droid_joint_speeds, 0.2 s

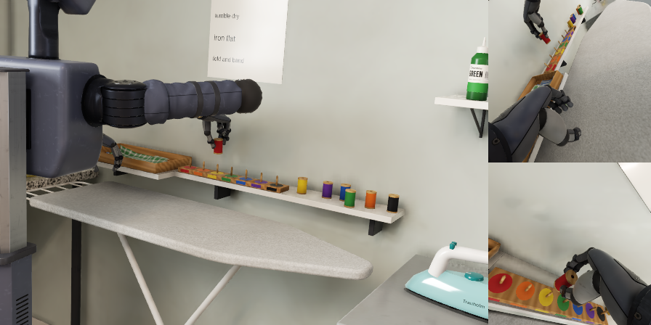R joints 96 39 -99 99 -140 79 -91, 661 -205 1091, 26 -10 -96, 90 -34 28, 24, tips 15 26 124, 23 65 125, 6 66 125, -10 42 56, -22 41 51. L joints 54 52 -61 110 77 -55 -12, 508 134 982, 5 -7 -100, -49 87 -9, 45, tips 15 -17 124, 21 -77 125, 4 -76 126, -13 -78 122, -28 -79 109. Torso joints 758. Base. Camera -1102 -988 1403, 92 35 -19, 37 -93 7

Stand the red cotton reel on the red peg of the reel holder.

[-0.02, -0.33, 0.03, -0.17, 0.02, 0.13, 0.10, 0.90, 0.000, 0.000, 0.000, 0.000, 0.000, 0.000, 0.000, 0.000, 0.000, 0.000, 0.000, 0.000, 0.000, 0.000, 0.000, 0.00, 0.00, 0.00, 0.01, 0.00, 0.00, 0.00, 0.53, 0.000, 0.000, 0.000, 0.000, 0.000, 0.000, 0.000, 0.000, 0.000, 0.000, 0.000, 0.000, 0.000, 0.000, 0.000, 0.000, 0.000, 0.000, 0.00]
